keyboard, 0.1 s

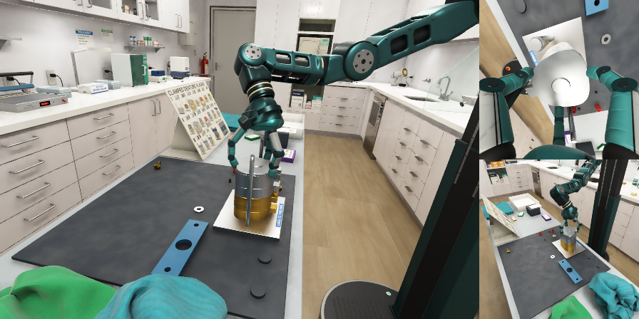R 60 251 596, 0 100 0, -52 0 86, 91, tips 0 -54 152, 49 28 152, -44 25 152. Base. Camera 1287, 2 38 93, 100 -5 0

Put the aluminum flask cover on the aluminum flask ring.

> f1 x15
